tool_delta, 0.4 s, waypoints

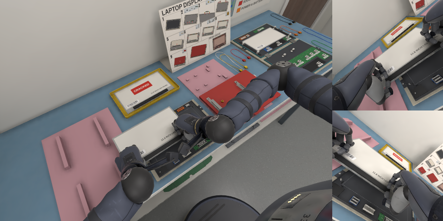R 28 588 297, -8 100 1, -59 -6 80, 2, tips 17 34 106, 19 59 109, 6 45 63, -10 43 56, -22 42 50. L -121 588 198, 1 100 7, 51 5 -86, 2, tips 18 -35 106, 18 -59 108, 7 -45 63, -10 -43 56, -22 -42 50. Base. Camera 634, -4 82 58, 100 5 0

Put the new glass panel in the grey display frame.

R413473509500500500498t503520487i504480486m500500500r500500500l500500500 L586517517500500500498t503480487i505520486m500501500r500500500l500500500 B500500500
